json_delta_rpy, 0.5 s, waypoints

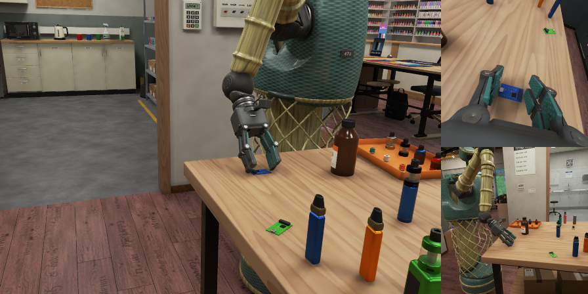R 641 -576 30, 72 -1 -69, -1 -100 0, 53. Camera 1450 -1013 356, -88 36 -30, 37 93 3

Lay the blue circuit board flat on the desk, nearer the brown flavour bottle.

{"arm": {"position": {"x": 4.6, "y": -2.1, "z": 12.7}, "rotation": {"roll": -0.1, "pitch": 0.0, "yaw": 0.0}, "grip": 0.51}}
